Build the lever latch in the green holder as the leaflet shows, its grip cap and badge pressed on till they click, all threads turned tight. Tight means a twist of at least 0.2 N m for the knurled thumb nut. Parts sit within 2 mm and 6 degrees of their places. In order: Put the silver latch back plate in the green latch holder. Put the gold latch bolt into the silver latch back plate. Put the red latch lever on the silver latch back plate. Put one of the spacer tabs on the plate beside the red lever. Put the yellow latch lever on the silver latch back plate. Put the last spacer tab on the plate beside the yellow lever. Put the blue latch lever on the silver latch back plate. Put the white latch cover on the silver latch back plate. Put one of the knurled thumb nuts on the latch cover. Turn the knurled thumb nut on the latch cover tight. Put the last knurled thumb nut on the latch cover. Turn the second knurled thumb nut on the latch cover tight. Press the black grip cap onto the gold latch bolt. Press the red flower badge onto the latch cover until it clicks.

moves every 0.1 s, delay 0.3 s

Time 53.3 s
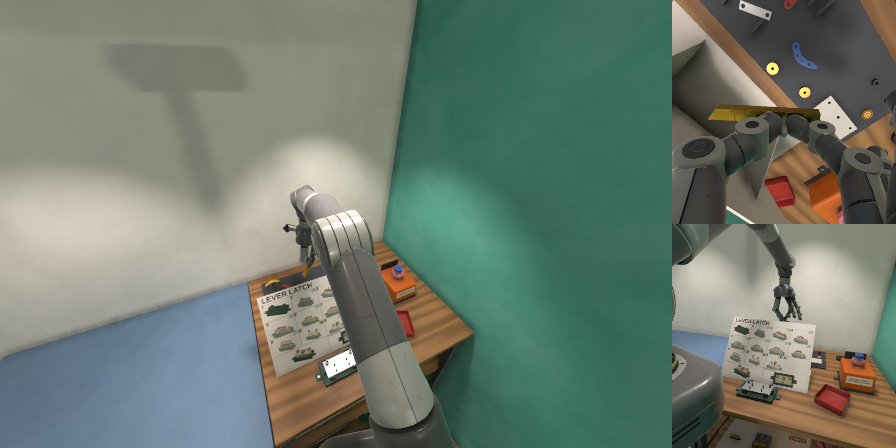C534 R475658424500600500527500596001t500487676i530597676m500511678r470595677e504566333

R543480459499467499500
R542490451499469499500
R539499447499471499500
R535506446499471499500
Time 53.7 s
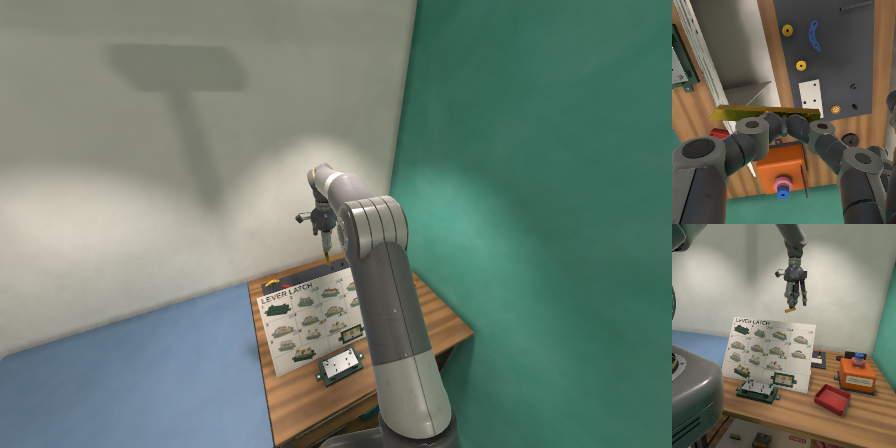C534 R492640418501600500476500597001t500487676i530597676m500511678r470595677e517553324

R529516444498469499500
R523525444498468499500
R513535448498468499500
R504543452498469499500
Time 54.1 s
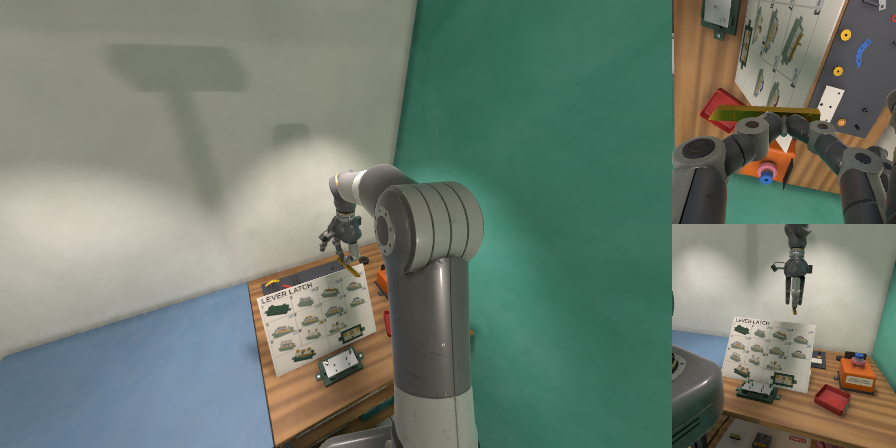C534 R510638396501600501434500575001t500487676i530597676m500511678r470595677e528538303

R496549457499470499500
R490552462499472500500
R487553465499473500500
R486553466499473500500
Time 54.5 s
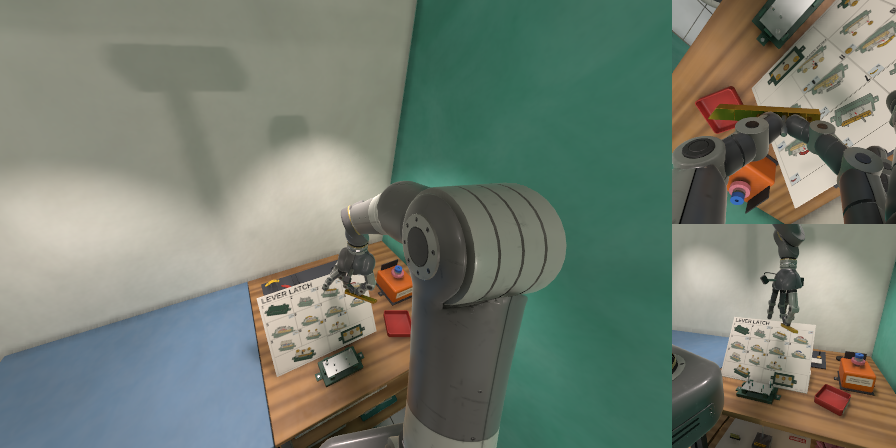C534 R516656370502600500404502529001t500487676i530597676m500511678r470594677e531532289

R486553465499474500500
R487551467500475500500
R490545474500480500500
R493538483500487500500
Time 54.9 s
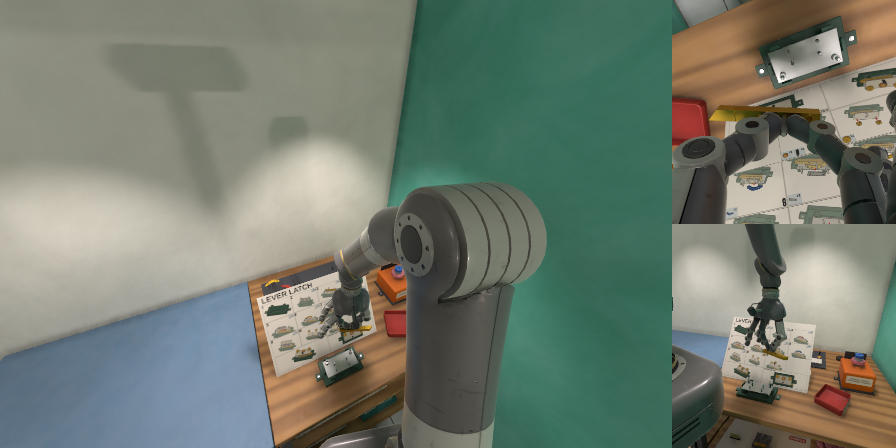C534 R511677356502600500400502491001t500487676i530597676m500511678r470594677e530534294

R496532491500493500500
R499525496
R500514498
hold
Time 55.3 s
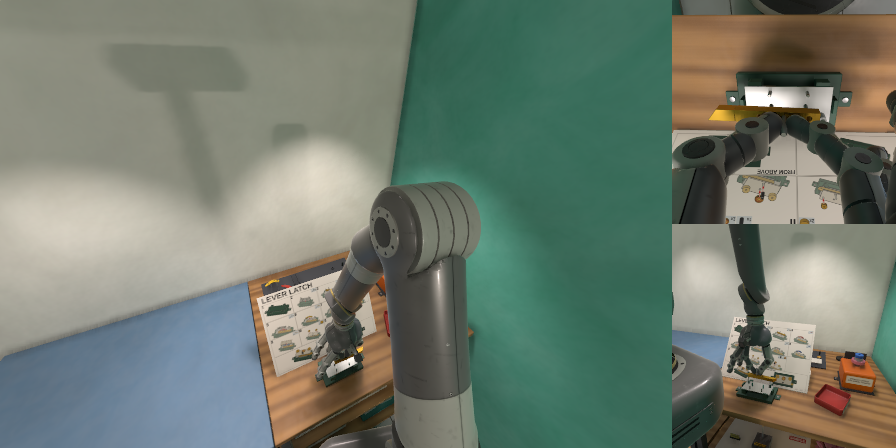C534 R507698345503600500408502461001t500487676i530597676m500511678r470594677e525540307

hold
R500499500
R500501501
R500505501501499500500
